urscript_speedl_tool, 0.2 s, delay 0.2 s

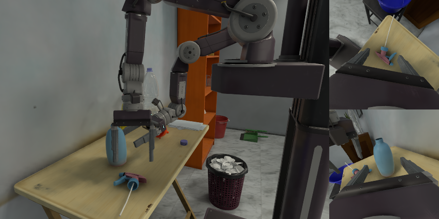R -141 303 688, -74 26 -62, -64 0 77, 110. L -99 297 530, 1 94 -33, -100 1 0, 97. Camera 388, 0 27 96, 100 1 0

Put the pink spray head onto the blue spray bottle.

speedl(in_tool([-0.002, 0.000, 0.131, 0.00, 0.00, 0.00]), a=5) # right
rq_move(1) # right
speedl(in_tool([-0.001, 0.004, 0.124, 0.03, 0.00, 0.01]), a=5) # left
rq_move(63) # left
